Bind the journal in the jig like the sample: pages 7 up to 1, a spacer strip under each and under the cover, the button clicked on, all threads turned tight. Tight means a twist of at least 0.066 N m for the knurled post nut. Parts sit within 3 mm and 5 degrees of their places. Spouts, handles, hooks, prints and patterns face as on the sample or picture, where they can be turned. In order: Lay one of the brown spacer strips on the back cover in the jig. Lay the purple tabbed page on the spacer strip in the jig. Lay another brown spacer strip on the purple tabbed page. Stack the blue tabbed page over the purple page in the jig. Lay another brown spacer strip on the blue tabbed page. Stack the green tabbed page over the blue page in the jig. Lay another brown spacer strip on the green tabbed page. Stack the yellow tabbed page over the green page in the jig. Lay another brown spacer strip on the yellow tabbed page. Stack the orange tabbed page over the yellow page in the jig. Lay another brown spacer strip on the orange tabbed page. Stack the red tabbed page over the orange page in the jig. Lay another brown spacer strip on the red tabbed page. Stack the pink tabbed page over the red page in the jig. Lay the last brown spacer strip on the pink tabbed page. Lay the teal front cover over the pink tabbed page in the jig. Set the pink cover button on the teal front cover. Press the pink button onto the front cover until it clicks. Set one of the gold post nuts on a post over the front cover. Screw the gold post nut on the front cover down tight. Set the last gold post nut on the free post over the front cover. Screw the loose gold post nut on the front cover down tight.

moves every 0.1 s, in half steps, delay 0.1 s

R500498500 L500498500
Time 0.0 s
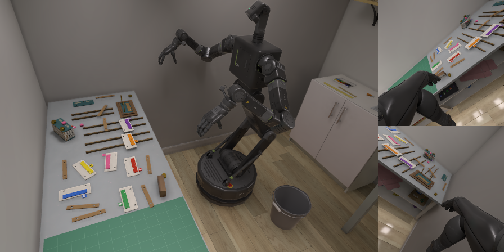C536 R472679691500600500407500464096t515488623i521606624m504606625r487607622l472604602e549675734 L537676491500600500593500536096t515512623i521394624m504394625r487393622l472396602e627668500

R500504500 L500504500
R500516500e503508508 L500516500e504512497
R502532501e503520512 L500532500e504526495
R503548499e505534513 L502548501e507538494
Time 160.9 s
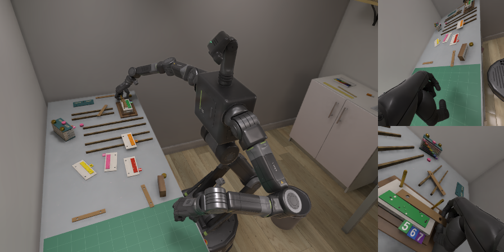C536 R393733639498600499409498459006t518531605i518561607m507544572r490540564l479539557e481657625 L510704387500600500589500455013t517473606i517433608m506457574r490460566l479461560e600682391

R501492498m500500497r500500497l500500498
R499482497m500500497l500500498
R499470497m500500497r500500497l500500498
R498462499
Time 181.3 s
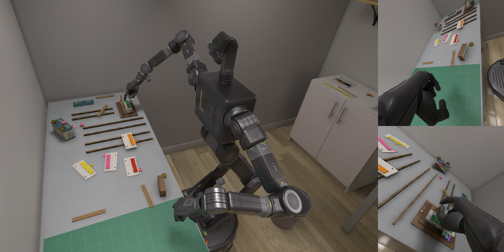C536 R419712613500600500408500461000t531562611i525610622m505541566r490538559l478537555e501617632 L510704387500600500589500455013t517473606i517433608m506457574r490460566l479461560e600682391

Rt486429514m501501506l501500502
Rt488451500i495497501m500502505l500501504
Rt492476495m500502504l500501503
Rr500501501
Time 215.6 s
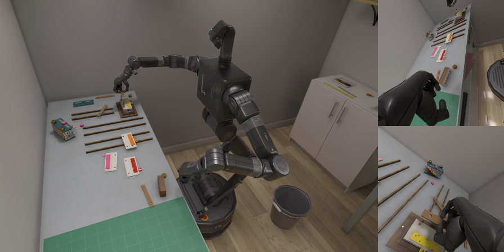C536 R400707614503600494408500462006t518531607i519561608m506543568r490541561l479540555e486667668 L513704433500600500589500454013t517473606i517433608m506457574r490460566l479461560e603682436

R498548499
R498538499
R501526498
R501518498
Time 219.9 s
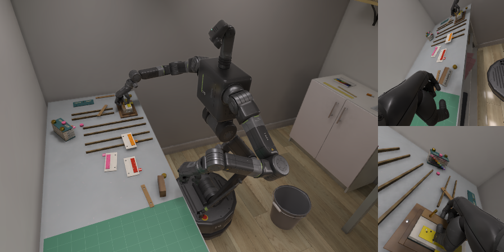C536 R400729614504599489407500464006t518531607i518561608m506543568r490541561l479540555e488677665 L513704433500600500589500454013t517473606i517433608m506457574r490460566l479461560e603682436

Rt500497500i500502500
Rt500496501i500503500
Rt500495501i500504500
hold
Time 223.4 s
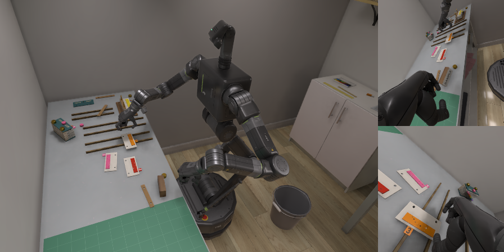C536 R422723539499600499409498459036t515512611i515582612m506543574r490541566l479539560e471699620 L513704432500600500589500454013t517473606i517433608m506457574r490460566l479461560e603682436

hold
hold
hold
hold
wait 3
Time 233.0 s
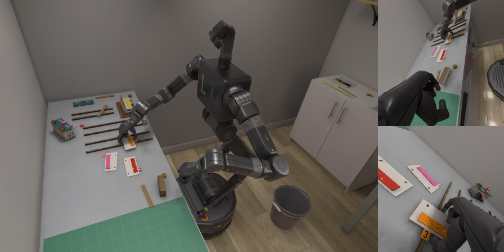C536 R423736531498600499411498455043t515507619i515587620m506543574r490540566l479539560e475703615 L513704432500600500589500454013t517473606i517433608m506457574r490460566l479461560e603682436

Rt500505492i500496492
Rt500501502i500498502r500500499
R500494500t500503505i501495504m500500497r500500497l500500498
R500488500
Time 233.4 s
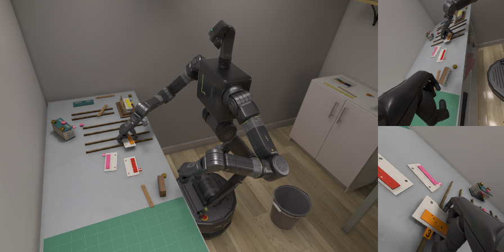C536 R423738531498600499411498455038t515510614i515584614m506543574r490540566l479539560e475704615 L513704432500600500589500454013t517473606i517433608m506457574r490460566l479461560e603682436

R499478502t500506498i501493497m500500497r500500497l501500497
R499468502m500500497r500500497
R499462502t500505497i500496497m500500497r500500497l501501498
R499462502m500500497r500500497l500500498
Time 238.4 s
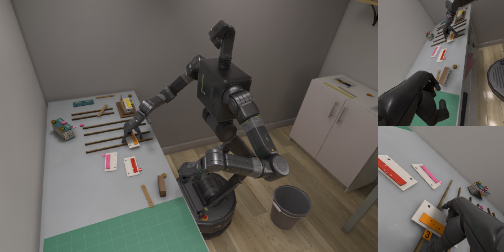C536 R429736534498600499411498455071t515488623i515603624m506543574r490540566l478539560e477705618 L513704432500600500589500454013t517473606i517433608m506457574r490460566l479461560e603682436

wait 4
Rt500510501i500495501
R498500504501500498500t500515501i500489501
R497500505t500515501i500489501
R497500505t500506500i500493499
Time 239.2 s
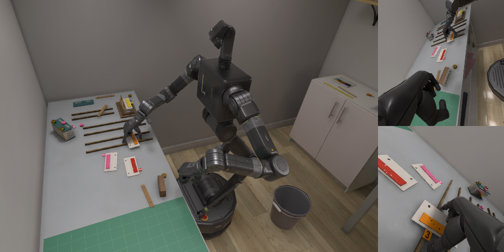C536 R429736534499600500411499455054t515500624i515594627m506543574r490540566l478539560e477705618 L513704432500600500589500454013t517473606i517433608m506457574r490460566l479461560e603682436

R497500505501500498500t500503500i500503499
Rt501514500i501491501m500500499r500500499l501500499
Rt500502500i500498500m500501500r499500500l501500500
Rt500507500i500493500m500500499l500500499
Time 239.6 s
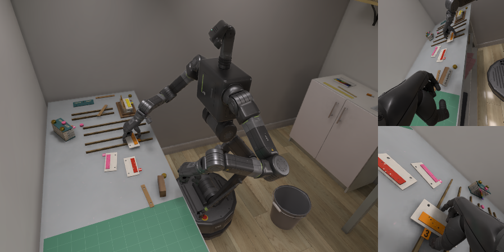C536 R429736535500600500411500455041t516510625i515588626m506543574r490540566l479539559e477704618 L513704432500600500589500454013t517473606i517433608m506457574r490460566l479461560e603682436

R499500502t500494500i500502499m500500501r500500501l500499500
Rt500496500
hold
hold
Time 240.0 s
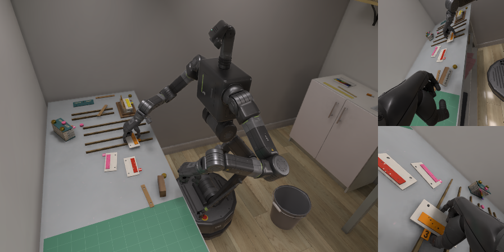C536 R429736535500600500411500455045t515506625i515588625m506544575r490540566l479538559e477704618 L513704432500600500589500454013t517473606i517433608m506457574r490460566l479461560e603682436

Rl500501500
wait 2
Rt500504500i500495500
hold
Rt500504500i500495500
Rt500504500i500496500
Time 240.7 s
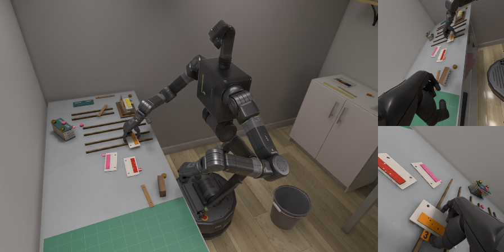C536 R429736535500600500411500455040t515509624i515584625m506544575r490540566l478539559e477704618 L513704432500600500589500454013t517473606i517433608m506457574r490460566l479461560e603682436

hold
Ri500497500m500500499r500500499
Rt500506500i500493500m500500497r500500497l501500497
hold
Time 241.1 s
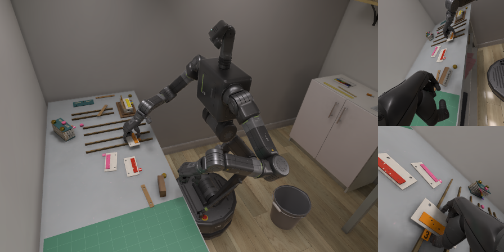C536 R429736535500600500411500455037t515511624i515582625m506544573r490540565l479539559e477704618 L513704432500600500589500454013t517473606i517433608m506457574r490460566l479461560e603682436

R499498502t500507500i500492500m500500497r500500497
R499494502t500506499m500500497r500500497l500500498
R499490502t500497500i500505500m500500503r500500502l500500502
R499484502r500500502l500500502
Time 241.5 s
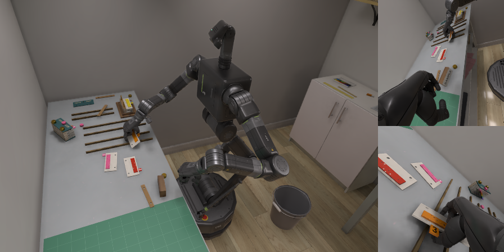C536 R429735535500600500411500455028t515517624i515575625m506544571r490540563l479539556e477704618 L513704432500600500589500454013t517473606i517433608m506457574r490460566l479461560e603682436

R499484502
Rr500500502l500500502
hold
hold
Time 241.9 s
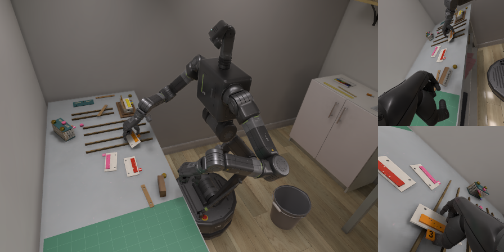C536 R429733535500600500411500455035t515512625i515581625m506544574r490540566l479539559e476704618 L513704432500600500589500454013t517473606i517433608m506457574r490460566l479461560e603682436

hold
hold
Rt500496500i500504500
R499502502t500491500i500509500
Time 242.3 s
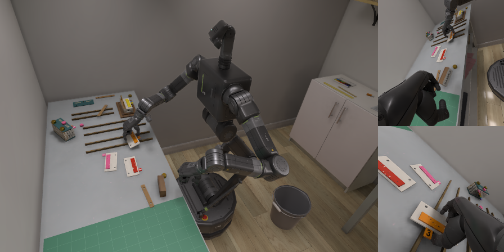C536 R429733535500600500411500455036t515512625i515582625m506544574r490540566l479539560e476704618 L513704432500600500589500454013t517473606i517433608m506457574r490460566l479461560e603682436

R501504503t500489500i500511500
R501506503i500508500
R503506504
R501508503
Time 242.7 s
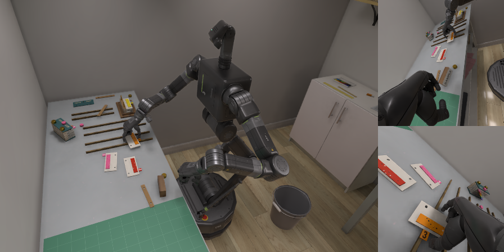C536 R429735535500600500411500455052t515501625i515593626m506544574r490540566l479539560e477704619 L513704432500600500589500454013t517473606i517433608m506457574r490460566l479461560e603682436

R501506503
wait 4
R499500502t500499500i500501500
Rt500497500i500504500
Rt500493500i500508500
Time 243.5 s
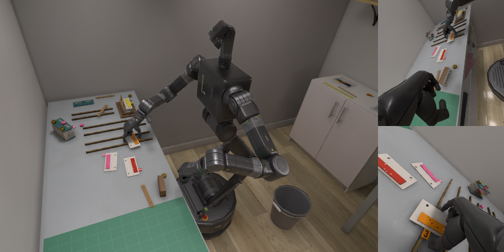C536 R429736535500600500411500455055t515499624i515595626m506544574r490540566l479539560e477704619 L513704432500600500589500454013t517473606i517433608m506457574r490460566l479461560e603682436

Rt500490499i500510498
Rt500491498i500508498
hold
hold
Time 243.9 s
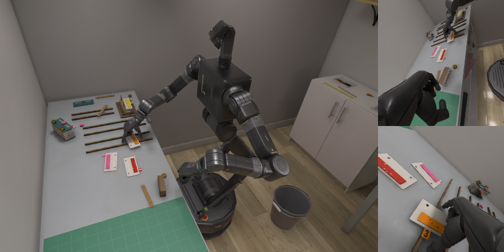C536 R429736535500600500411500455071t515489623i515606624m506544574r490540566l479539560e477704619 L513704432500600500589500454013t517473606i517433608m506457574r490460566l479461560e603682436

Rt500499500
hold
hold
hold
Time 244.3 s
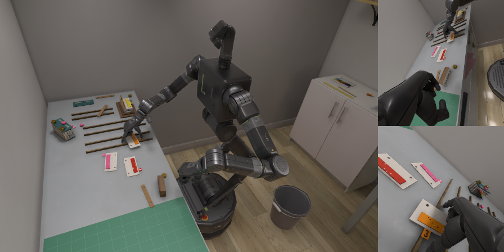C536 R429736535500600500411500455072t515488623i515606623m506544574r490540566l479539560e477704619 L513704432500600500589500454013t517473606i517433608m506457574r490460566l479461560e603682436

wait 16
R499500502500498500500t500503501i500491502
R499500502499498502500t500508501i500485502
R497500501499496502500t500511501i500484497
R497502501497496501500t500512500i500488492
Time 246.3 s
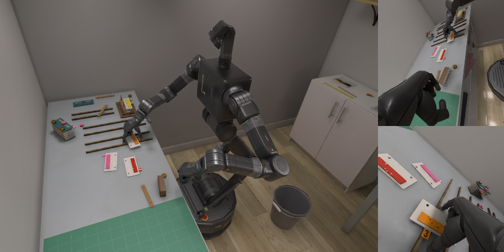C536 R429736535499600500411499454057t515496624i515591625m506544574r490540566l479539560e477704619 L513704432500600500589500454013t517473606i517433608m506457574r490460566l479461560e603682436

R497502501497496501500t500510497i500496495
Rt500508495i500499496
R500500500500498500500t500505493
Rt500507501i500493499m500500499r500500499l500500499
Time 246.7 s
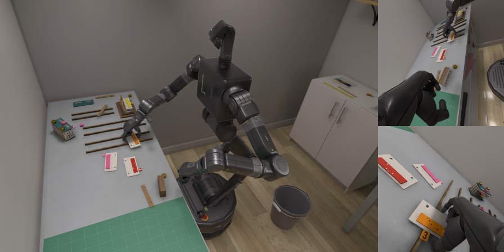C536 R429736535499600499412498452042t515508620i515585618m506544574r490540566l479539560e477704620 L513704432500600500589500454013t517473606i517433608m506457574r490460566l479461560e603682436

R499500502t500498502i500499500m499500500r500501500l501500500
Rt499500498i500501500m500499500
Rt499500495m500500501
Rt500501496
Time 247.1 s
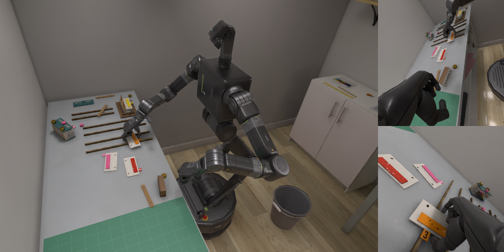C536 R429736535499600499412498452040t515509618i515585618m506543574r490541566l479539560e477704620 L513704432500600500589500454013t517473606i517433608m506457574r490460566l479461560e603682436

hold
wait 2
R499504502t500504494i500496494m500500499
R499508502t500503500i500496500m500500498r500500499l500500499
Rt500501498i500499497m500500499r500499500l499500500
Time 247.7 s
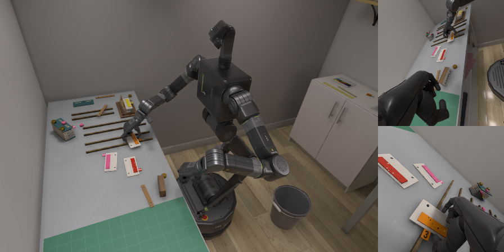C536 R429737535499600499412498452037t515511614i515583615m506544574r490541566l479539559e478704620 L513704432500600500589500455013t517473606i517433608m506457574r490460566l479461560e603682436

Rt500502501i500498501r500500499
Rt500503500i501497500m500500498r500500497l500500498
Rt500503500i501496500m500500497
Rt500503499m500500497r500500497l501500497
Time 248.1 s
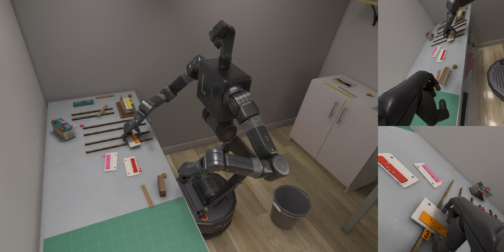C536 R429737535499600499412498452037t515511615i515582615m506544572r490540564l479539558e478704620 L513704432500600500589500454013t517473606i517433608m506457574r490460566l479461560e603682436

Ri500497499m500500497r500500497l501500498
Rm500500497l500501498
Rr500501498l500501498
R499498502
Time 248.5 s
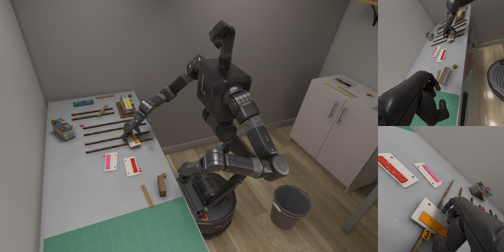C536 R429737535499600499412498452036t515512614i515581615m506544568r490541561l479540555e478705620 L513704432500600500589500454013t517473606i517433608m506457574r490460566l479461560e603682436

R499496502
R499490502m500500499
R497486501
R497482501i500498499
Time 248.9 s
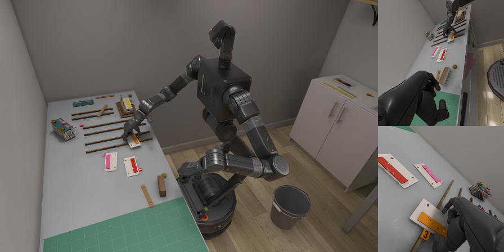C536 R429736535499600499412499452033t515513614i515580614m506544567r491541560l479540554e477704620 L513704432500600500589500454013t517473606i517433608m506457574r490460566l479461560e603682436

R499482502
R499482502
R499486502t500502499
R499490502
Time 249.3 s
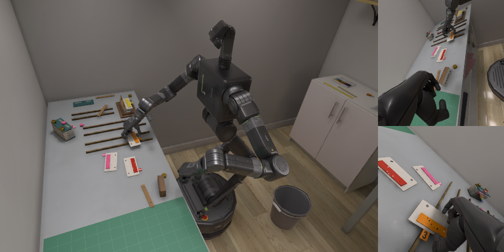C536 R429732535499600499412498452034t515513614i515580614m506544567r491541560l479540554e476703620 L513704432500600500589500454013t517473606i517433608m506457574r490460566l479461560e603682436

hold
hold
hold
R496488513
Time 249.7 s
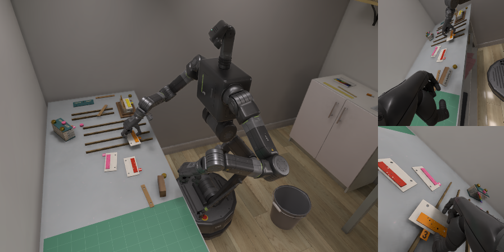C536 R429732535499600499412498452034t515513613i515580614m506544567r491541560l479540554e476703620 L513704432500600500589500454013t517473606i517433608m506457574r490460566l479461560e603682436

R492472527
R482446551
R475428575498502499500
R468418600498504499500
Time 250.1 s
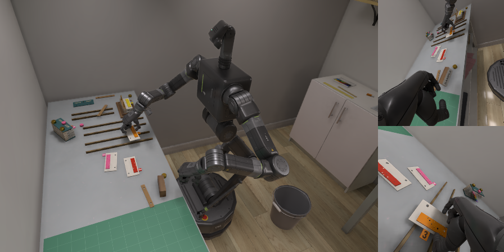C536 R426723544499600499412498452034t515513613i515580614m506544567r491541560l479540554e474699627 L513704432500600500589500454013t517473606i517433608m506457574r490460566l479461560e603682436

R464420618499506497500
R462440626
R461464628499504497500e523440602
R461484628498504499500
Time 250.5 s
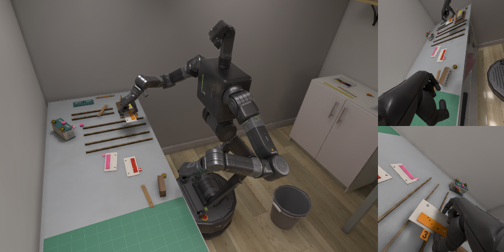C536 R419710569500600498411499455034t515513613i515580614m506544567r491541560l479540554e476688646 L513704432500600500589500454013t517473606i517433608m506457574r490460566l479461560e603682436

R459494627498504499500
R460500630499504497500
R460500630499506497500
R460500625
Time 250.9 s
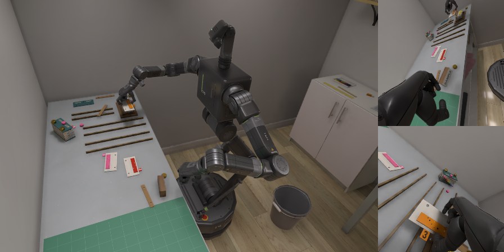C536 R411709595501600497409499458034t515513613i515580614m506544567r491541560l479540554e485675664 L513704433500600500589500454013t517473606i517433608m506457574r490460566l479461560e603682436

R460502621500504500500
R465506605500504500500
R473510585
R482518556500502500500
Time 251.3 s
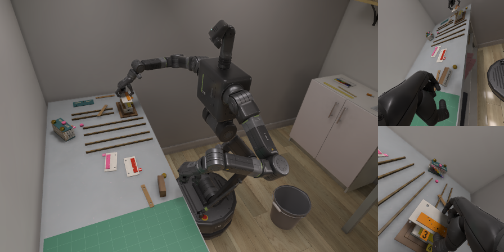C536 R404711616501600496408499460034t515513613i515580614m506544567r491541560l479540554e491665672 L513704433500600500589500454013t517473606i517433608m506457574r490460566l479461560e603682436

R488522534500502500500
R495522515
R498516504
R501510498
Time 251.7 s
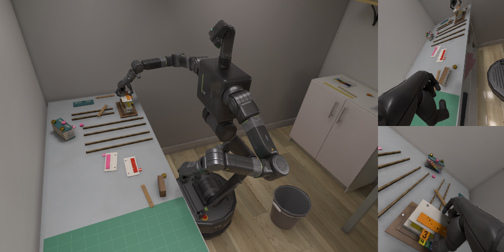C536 R403715621501600496408499461034t515513613i515580614m506544567r491541560l479540554e492665672 L513704433500600500589500454013t517473606i517433608m506457574r490460566l479461560e603682436

R499506497
R498502499
hold
hold
hold
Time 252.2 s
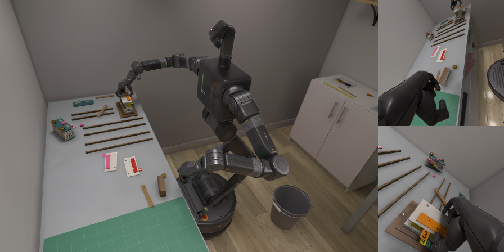C536 R403716621501600496408499461034t515513613i515580614m506544567r491541560l479540554e492665672 L513704433500600500589500454013t517473606i517433608m506457574r490460566l479461560e603682436

hold
hold
hold
R499500497
R500500496
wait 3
R498498499498500499500
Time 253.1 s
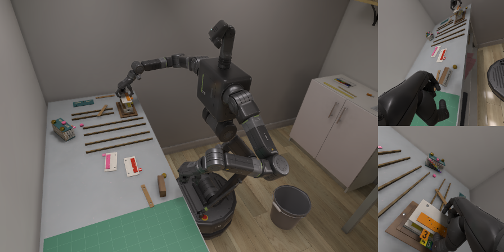C536 R403716620501600496408499461034t515513613i515580614m506544567r491541560l479540554e492666672 L513704433500600500589500454013t517473606i517433608m506457574r490460566l479461560e603682436

R499500497496502498500
hold
hold
hold
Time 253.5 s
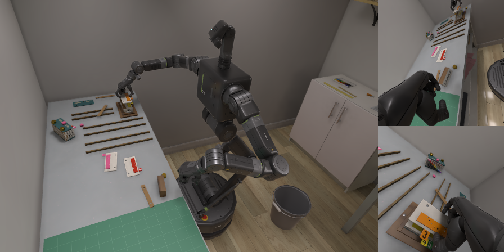C536 R403716620502600494408499462034t515513613i515580614m506544567r491541560l479540554e492666672 L513704433500600500589500454013t517473606i517433608m506457574r490460566l479461560e603682436

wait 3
R499498502
R499498502502500501500
R499500502
R498504499
R498506499
